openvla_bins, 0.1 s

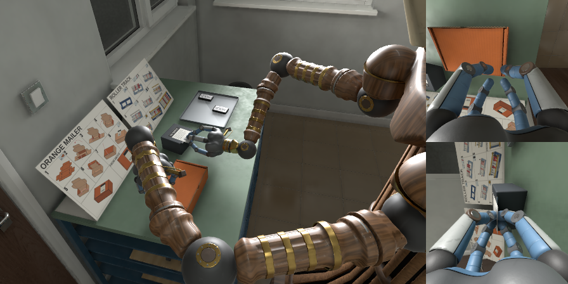R -103 -21 1350, -88 -19 44, -23 97 -3, 2, tips 0 -11 178, 10 0 178, -1 10 179, -11 0 178. L -188 169 1045, 8 62 78, 45 68 -58, 29, tips 0 24 179, 24 0 179, 0 -24 179, -24 0 179. Base. Camera 1783, -2 -74 -67

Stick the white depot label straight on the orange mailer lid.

128 125 126 128 128 128 0 128 128 128 129 128 129 128 129 129 127 128 129 128 128 128 128 128 128 39 128 128 128 128 128 128 128 128 128 128 128 128 128 128 128
